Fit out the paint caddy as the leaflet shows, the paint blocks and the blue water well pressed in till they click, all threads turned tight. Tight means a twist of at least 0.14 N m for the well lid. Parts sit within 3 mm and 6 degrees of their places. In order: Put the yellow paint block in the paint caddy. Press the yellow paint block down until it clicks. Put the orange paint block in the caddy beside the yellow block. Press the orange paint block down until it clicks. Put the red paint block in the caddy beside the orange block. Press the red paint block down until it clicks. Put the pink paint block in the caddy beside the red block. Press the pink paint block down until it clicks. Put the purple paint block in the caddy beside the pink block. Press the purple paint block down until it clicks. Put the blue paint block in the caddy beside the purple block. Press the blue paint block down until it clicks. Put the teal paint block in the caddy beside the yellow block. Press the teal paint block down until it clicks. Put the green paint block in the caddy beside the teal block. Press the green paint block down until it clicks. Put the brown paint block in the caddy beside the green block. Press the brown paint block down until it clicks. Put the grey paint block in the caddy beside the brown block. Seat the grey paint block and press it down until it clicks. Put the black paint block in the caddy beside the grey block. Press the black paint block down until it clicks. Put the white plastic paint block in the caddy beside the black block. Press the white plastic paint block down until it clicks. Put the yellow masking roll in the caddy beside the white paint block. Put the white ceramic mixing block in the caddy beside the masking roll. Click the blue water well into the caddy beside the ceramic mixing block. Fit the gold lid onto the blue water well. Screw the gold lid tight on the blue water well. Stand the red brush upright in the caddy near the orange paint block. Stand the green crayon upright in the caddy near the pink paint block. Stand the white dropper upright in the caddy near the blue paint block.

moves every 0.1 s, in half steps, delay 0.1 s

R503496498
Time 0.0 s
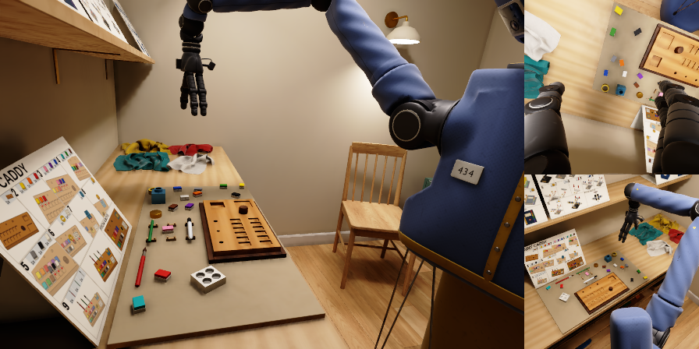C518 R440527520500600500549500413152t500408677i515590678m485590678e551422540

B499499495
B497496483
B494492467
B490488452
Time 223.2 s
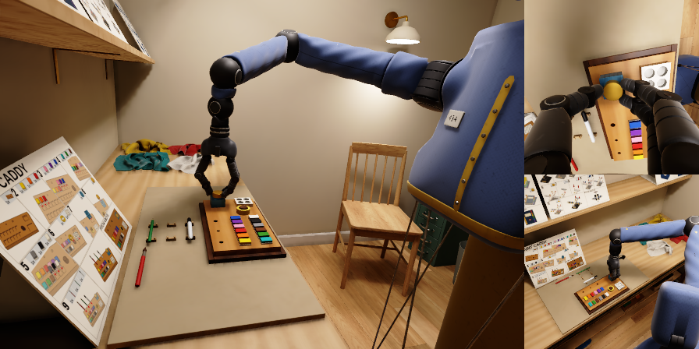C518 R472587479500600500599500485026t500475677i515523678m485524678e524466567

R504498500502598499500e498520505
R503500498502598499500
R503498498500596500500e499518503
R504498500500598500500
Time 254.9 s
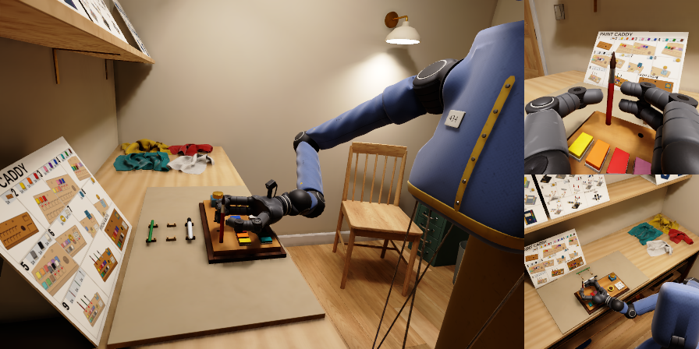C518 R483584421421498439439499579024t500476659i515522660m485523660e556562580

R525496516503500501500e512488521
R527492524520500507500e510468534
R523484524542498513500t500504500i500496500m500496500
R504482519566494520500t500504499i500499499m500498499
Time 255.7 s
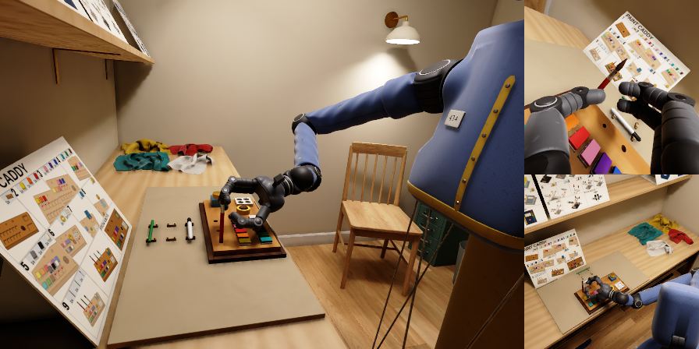C518 R484581427423523440441438552018t500479659i515519660m485520660e553544589

R471488505571476520500t500500501e464394509
R469490506567474517500t500501500
R466492505566470516500t500503499i500498499m500498499
R462492505568468515500t500501500i500499500m500499500
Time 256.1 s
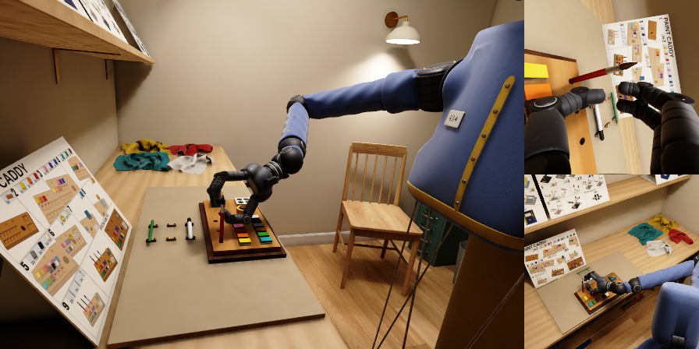C518 R478580429429541443449414503017t500480659i515519660m485519660e545525591

R462494505568464515500m500500501e450402468
R456494504572458515500i500501501m500501501e442398457
R450494505577452514500e439402445
R448496506579444513500e440402437
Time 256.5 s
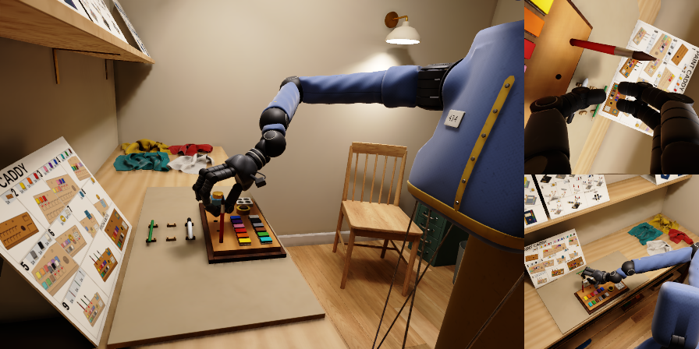C518 R468580431437559449468421448015t500480659i515518660m485518660e536506585

R446496505576438513500e442406434
R446500505572436510500e446420427
R447500504571432508500e450422423
R449506503567426506500e450428415
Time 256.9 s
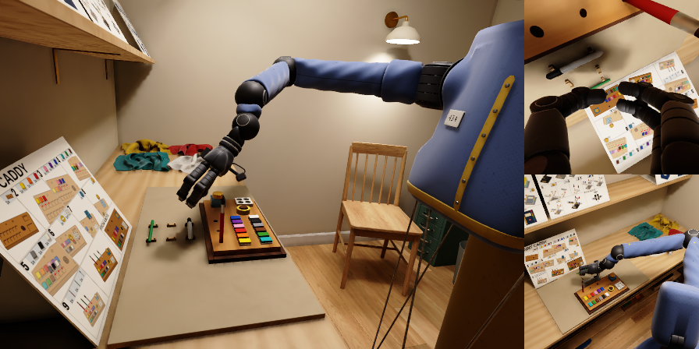C518 R455581433452579462515465408016t500480659i515519660m485519660e522484568

R448506502561424503500e455436415
R451508502557422500500e457444412
R455510502554418497500e459444402
R457512501548416496500e461450398
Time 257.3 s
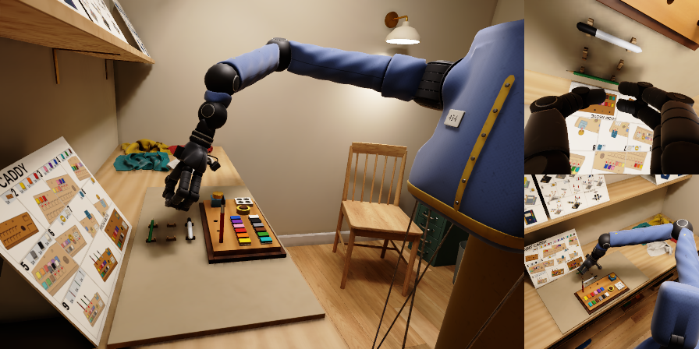C518 R446583435467591473561499421016t500480659i515519660m485519660e515474555

R459514500544414493500e463454388
R464516502541412491500
R469520501536412487500
R472524500531416485500
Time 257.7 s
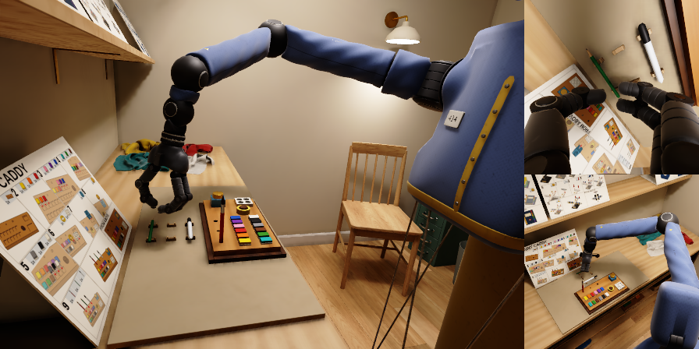C518 R438588436486598488596511476016t500480659i515519660m485519660e508463534

R478526498524426486500e476490383
R486526499516448488500e481504410
R493520499509468492500e487520448
Re492520477
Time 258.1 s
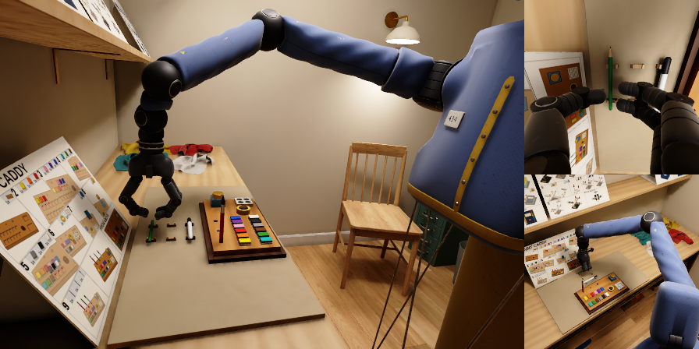C518 R433593437499600499597501523016t500480659i515519660m485519660e504460512

hold
R502496499
hold
R501502497
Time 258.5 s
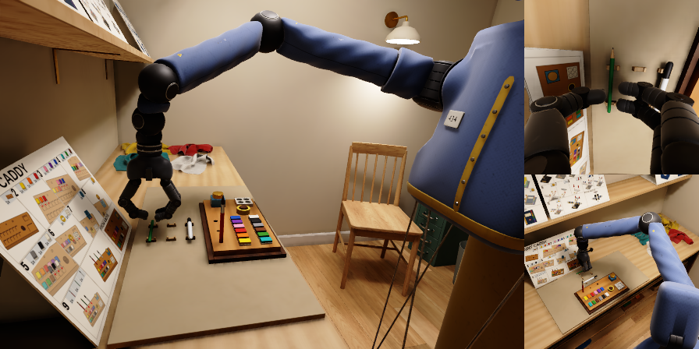C518 R433594437500600500596500527016t500480659i515519660m485519660e503462510

R501512497
R500522500
R500530500502500499500
R502530499
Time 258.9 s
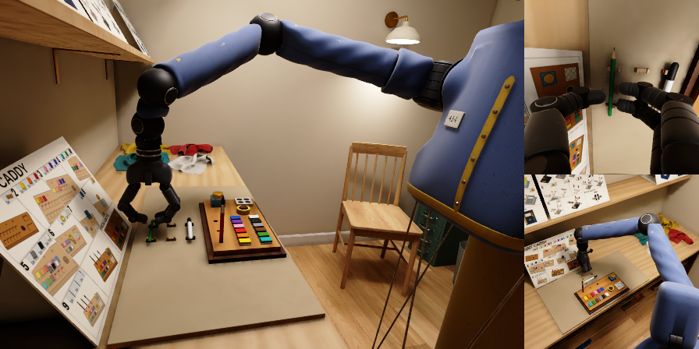C518 R433598437500600500596500526016t500480659i515519660m485519660e502464509

R503526496
R502516499
R503506498
R503500498
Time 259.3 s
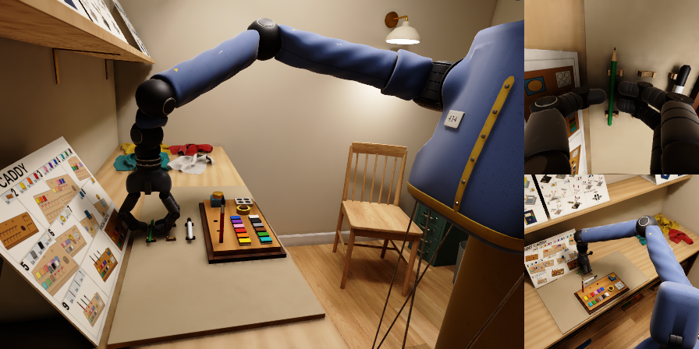C518 R433603437501600501596499526016t500480659i515519660m485519660e501468508

hold
Rt500505500i500495500m500494500
hold
Rt500505500i500495500m500494500
Rt500504500i500495500m500494500
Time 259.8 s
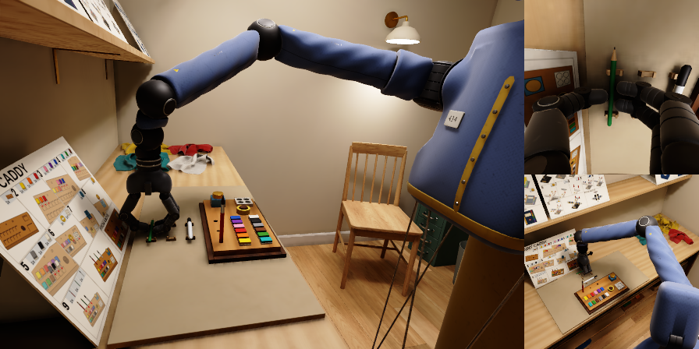C518 R433604437500600501596499526007t500485659i515515660m485514661e501468508

Rt500503500i500495500m500494500
Rt500504500i500495500m500498500
Rt500500499i500499499m500498498
Rt500501497i500499498m500497497
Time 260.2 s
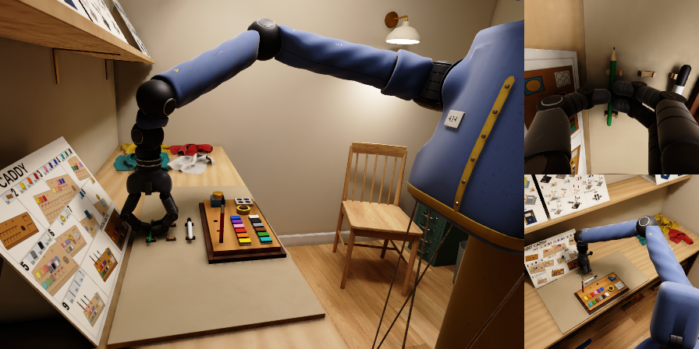C518 R433603437500600501596499526001t500487659i515511661m485511661e501468508

Rt500502498i500498498
Rm500497499
hold
hold
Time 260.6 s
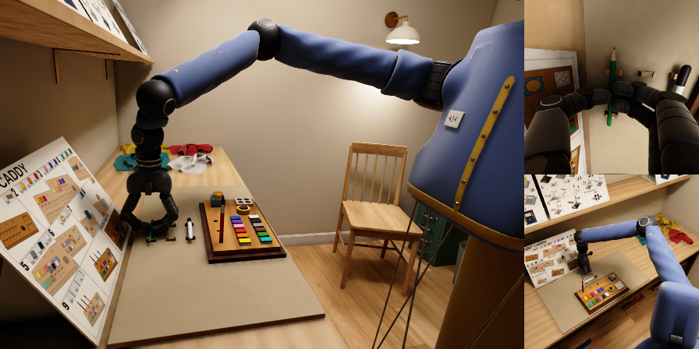C518 R433603437500600501596499526001t500487658i515510660m485510660e501468508

R502490499
R502482499m500497499
R501478497
R502476499
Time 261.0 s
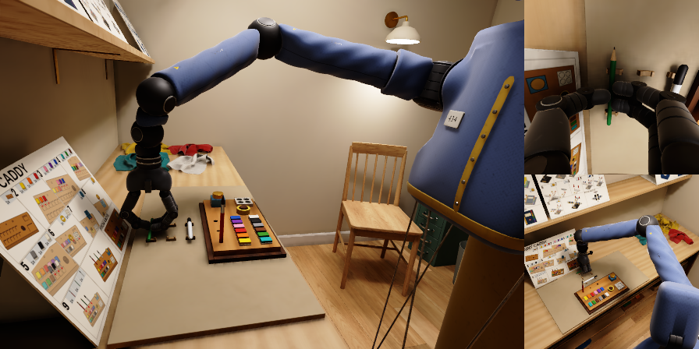C518 R433602437500600500596500526001t500487658i515510660m485510660e502467508

R504470500497510504500
R509462500492524507500
R514454501484548512500
R521448500474570515500
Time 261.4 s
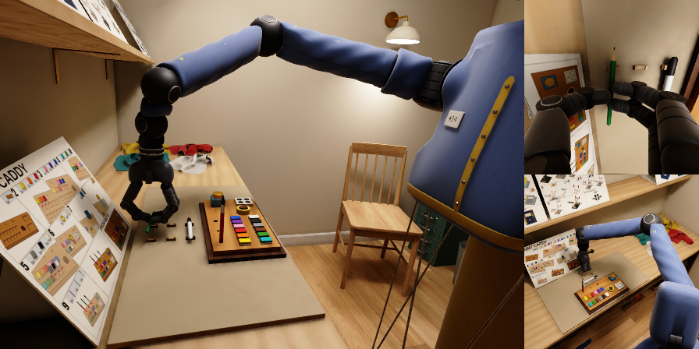C518 R434595437497600497599504514001t500487659i515510660m485510660e503465513

R526454501466584517500e531526634
R528460500460588515500e537536631
R531466499455590514500e541548626
R535470497451588511500e542558616
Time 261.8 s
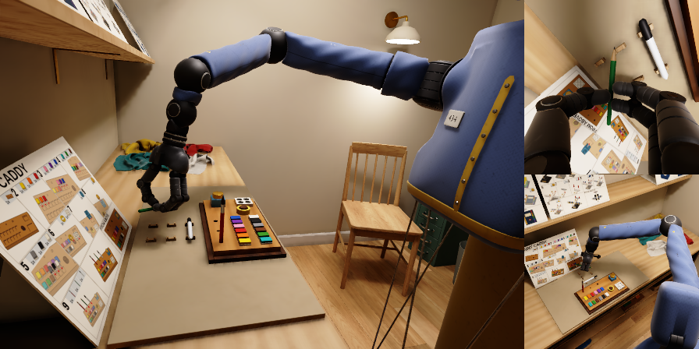C518 R438586437477595480587511452000t500487659i515510660m485510660e509468539

R538474495448586509500e544562608
R541476495444584506500e546564598
R544482496440584504500e542570584
R545484495437582503500e540570572
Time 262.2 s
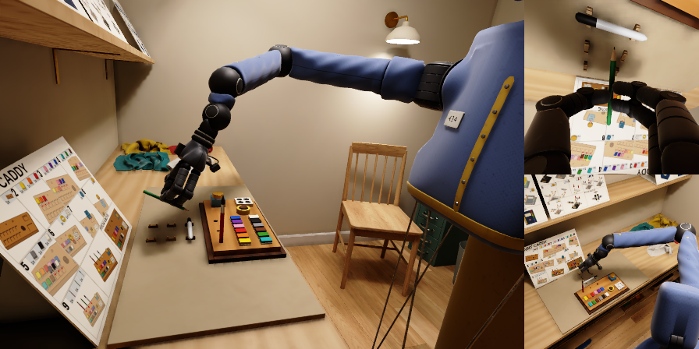C518 R445581436455583467541487410000t500487659i515510660m485510660e518479561

R544486493434576500500e538570564
R546490492430574498500
R546492492427570493500
R546494492425566489500e534574540
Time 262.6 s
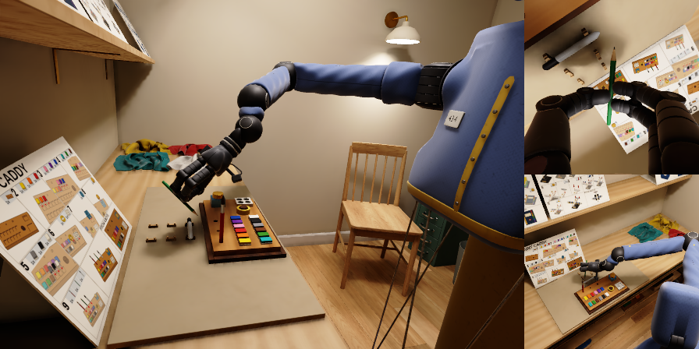C518 R454578435435566463489443418000t500487659i515510660m485510660e525493573

R544496493423564486500e533576539
R544498493420560485500e538580536
R543502492419554481500e543582536
R542502493414550477500e549582539
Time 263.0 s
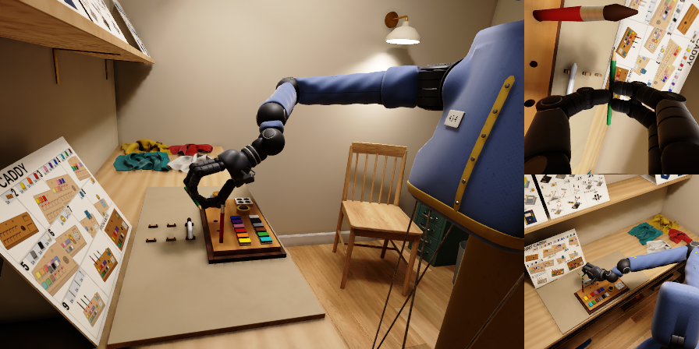C518 R463576434424553462453415475000t500487659i515510660m485510660e531507580

R538502495413544475500e555584538
R536504494412540474500e557584537
R532506496410532470500e562576537
R528508493408526471500e561570535
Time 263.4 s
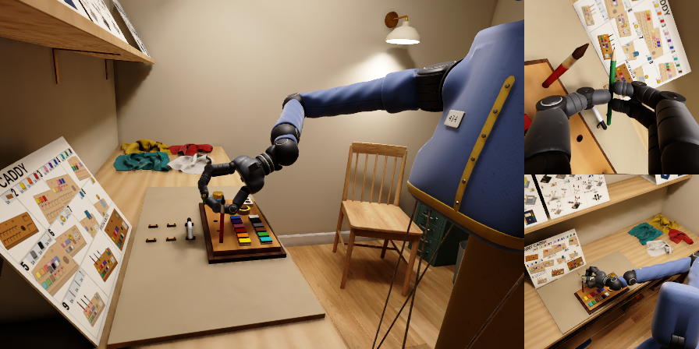C518 R470577433421543457440433543000t500487659i515510660m485510660e540523586

R523510496410520470500e561564532
R520512498415514472500t500503498e557556528
R513512499435506482500e546542520
R510512497457502489500
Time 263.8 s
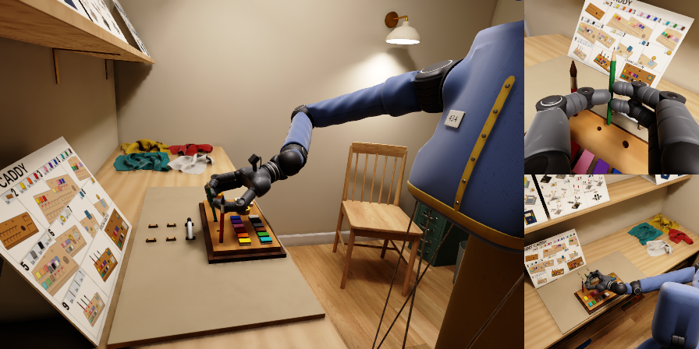C518 R475579433422531445439487578000t500487659i515510660m485510660e552535592

R506508494479500496500
R504504495493498499500
hold
hold
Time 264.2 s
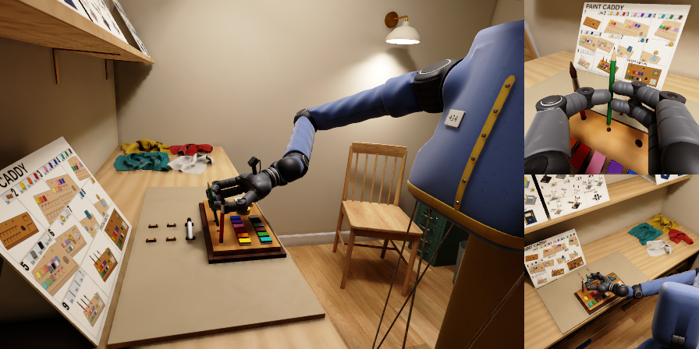C518 R475580432423526441439500579000t500487659i515510660m485510660e555539593

R505508502501500502500
R508516502503500501500
R505516502
R498510497
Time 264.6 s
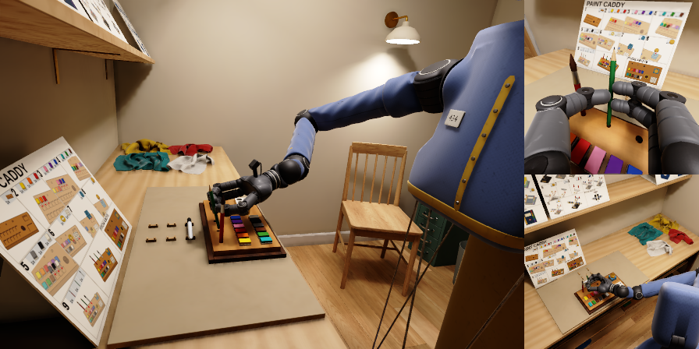C518 R476582433423526441439499579000t500487659i515510660m485510660e556540594

R496506493
R499504494
R503502498497500504500
R509502504494500510500
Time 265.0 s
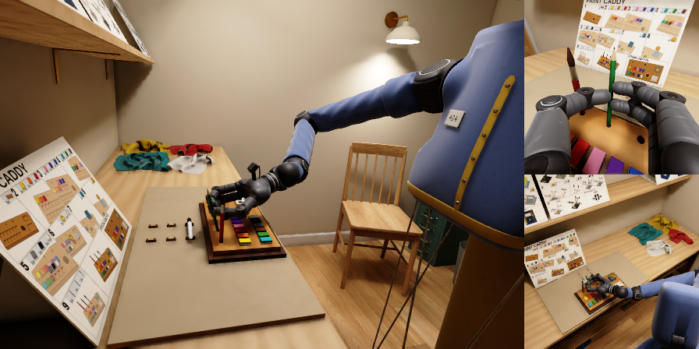C518 R475584432423525441439499579000t500487659i515510660m485510660e556542593

R513502507490500515500
R513502507488500516500
R506500503491500512500
hold
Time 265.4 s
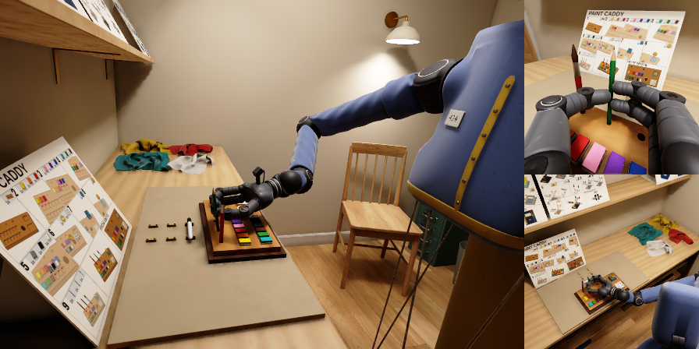C518 R477585434422515439439499579000t500487659i515510660m485510660e559547593

R502498499
hold
hold
hold
R502496499
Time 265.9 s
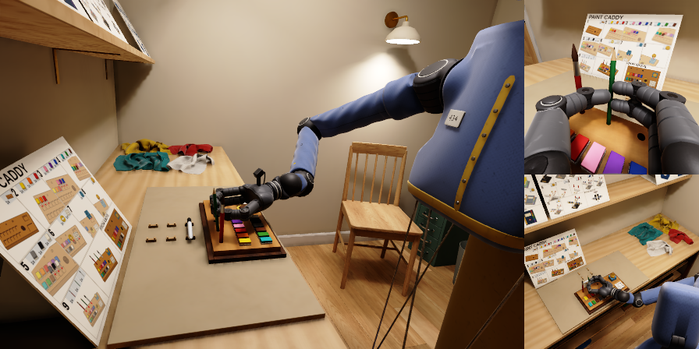C518 R477585434421513439439499579000t500487659i515510660m485510660e560548593

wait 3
R504500500499500503500
R505506502497500506500
R509514504492500511500e509522495
R510518506489500513500
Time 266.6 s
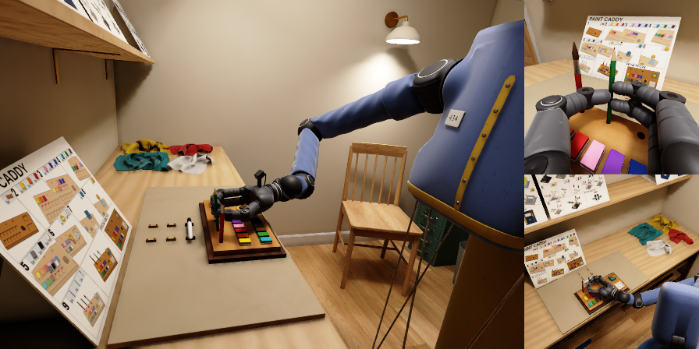C518 R478585434421510439439499579000t500487659i515510660m485509660e561550593

R509514504491500512500
R508510502493502508500i500499500
R507504501t500501499m500499500
R505500502499500503500t500499500i500501500m500501500
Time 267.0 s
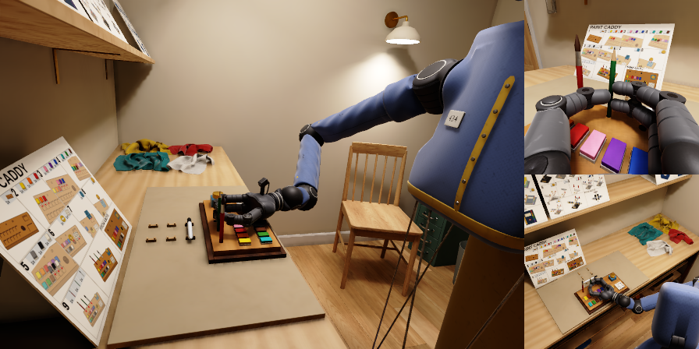C518 R479588436421501439439499579000t500487659i515510660m485510660e563555591

R504498500t500498500i500503500m500502500
Rt500496500i500504500m500504500
Rt500492500i500509500m500510500
Rt500492500i500509500m500510500
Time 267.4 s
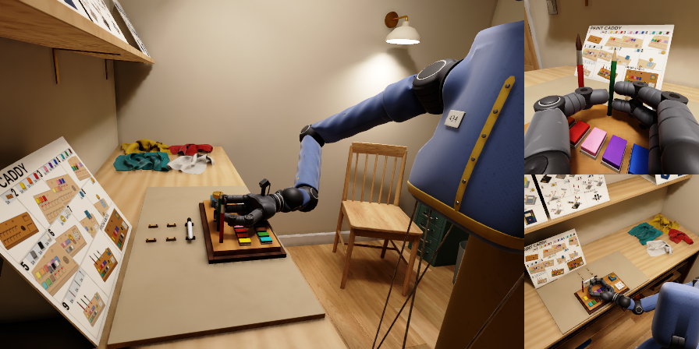C518 R479589436421500439439499579006t500484659i515513660m485512660e563556591

hold
hold
hold
hold
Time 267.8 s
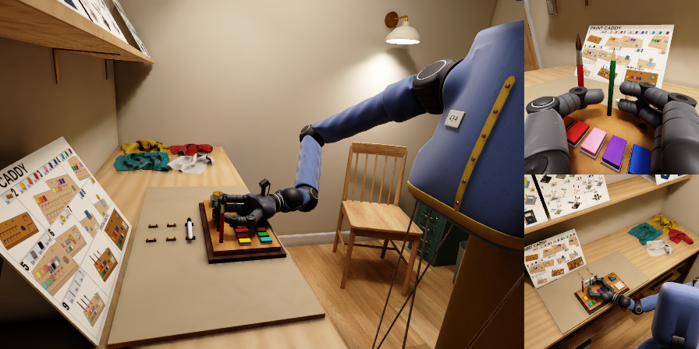C518 R479589436421500439439499579021t500477659i515521660m485521661e563556591

hold
hold
hold
R514496508
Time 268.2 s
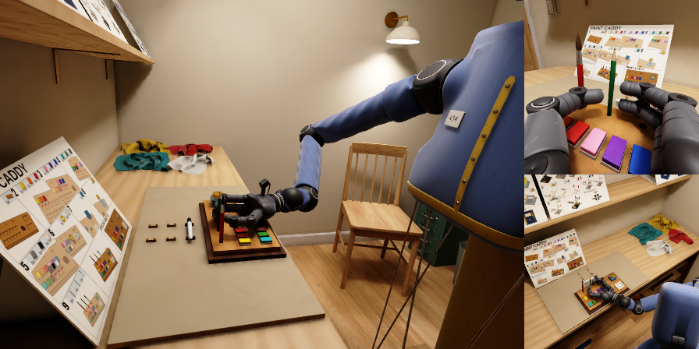C518 R479589436421500439439499579022t500477659i515521660m485521661e563556591

R525492516503500501500
R532472524516500505500
R529448523534500511500
R513438515562500520500e497426536
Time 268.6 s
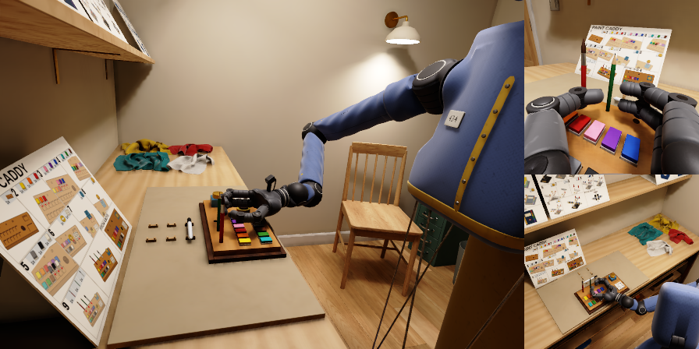C518 R484585440420503439439491579022t500477659i515521660m485521661e566553595

R497440504585496528500t500501500i500499500m500499499e480418525
R487446498593490531500e473412522
R486456499591484532500e474410519
R485462502588476531500
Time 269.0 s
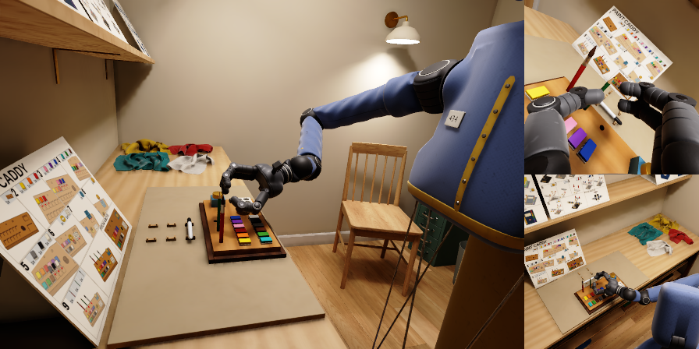C518 R483574441420522444444437555021t500477659i515521660m485521660e563538600

R481468504585472528500
R481472504579468527500
R480476502575464524500e473412501
R476478502575458524500e468406495
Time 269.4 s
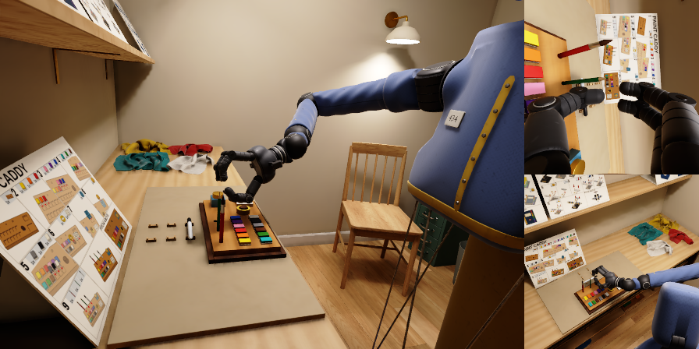C518 R479569442425537445458409496020t500478659i515520660m485521660e558522602

R474482503577450523500
R472486504578444521500
R471490502576438517500
R469496501572432515500e454426466
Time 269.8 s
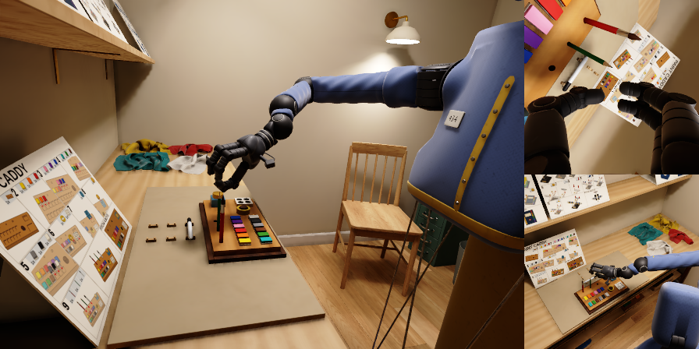C518 R473566443439557445493427432020t500478659i515520660m485521660e549501598

R470500500569428512500
R470504500564424508500
R472508500561420503500e436436435
R471516498556416498500e429438423
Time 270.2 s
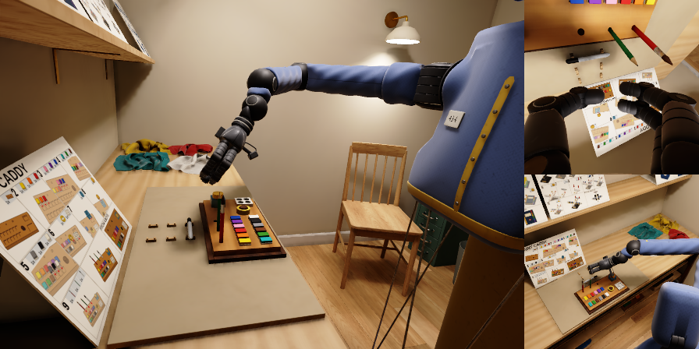C518 R467568444460576449536462415020t500478659i515520660m485521660e541491591

R472520495553414496500e422438406
R476524495545414491500e421442391
R480526493539418487500e422446377
R483530494536422487500e424454368
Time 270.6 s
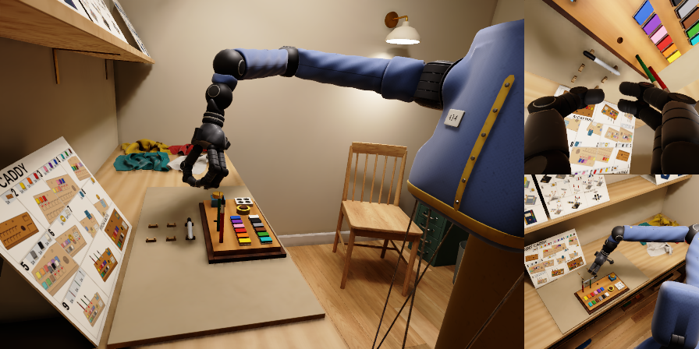C518 R461575445494593465586486450020t500478659i515520660m485521660e522475567

R484532493532424484500e427456357
R486534492528428484500e434462354
R488544491525430484500e439476346
R491556491522436483500e445490341
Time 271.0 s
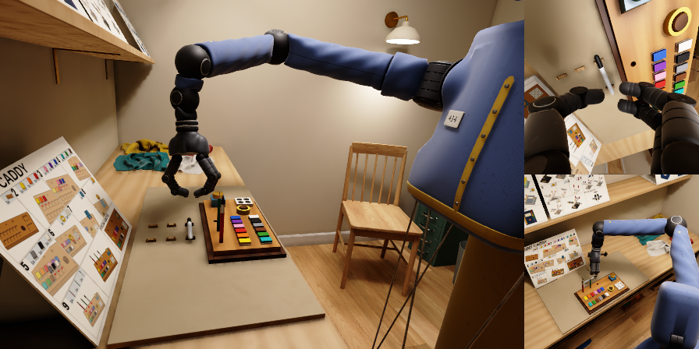C518 R458582446518598487598482498020t500478659i515520660m485521660e509467539

R494562490520442482500e454496340
R495552491514460488500e471498379
R499536494508478493500e484496417
R503516498503492498500e493496458
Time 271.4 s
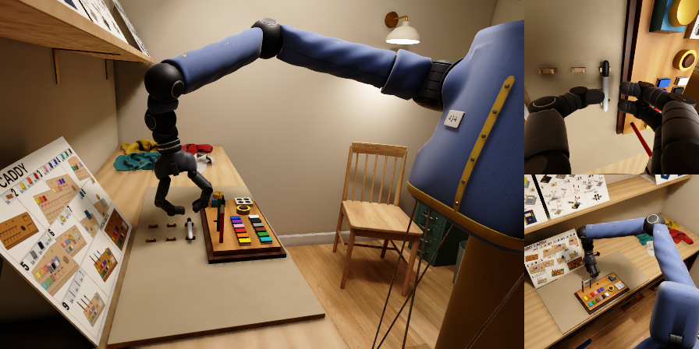C518 R457592445529596503593471524020t500478659i515520660m485521660e503466518

hold
hold
hold
hold
